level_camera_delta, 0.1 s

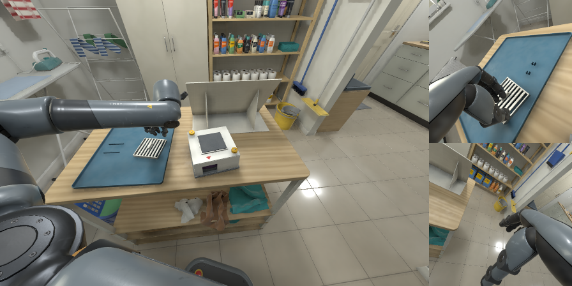R 488 140 133, 0 100 1, 25 -1 97, 96, tips 17 -13 122, 29 106 123, 6 107 125, -18 107 121. L -228 394 453, 0 100 1, 92 0 -40, 21, tips 17 -28 123, 25 -64 125, 6 -66 124, -13 -40 67. Base. Head 15 45. Camera 512, 0 71 70, 100 0 0

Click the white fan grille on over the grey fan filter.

R500500500t500500500i500500500m500500500r500500500 L463508505500483500496t500497500i500502500m500502500r500500500 B500500500
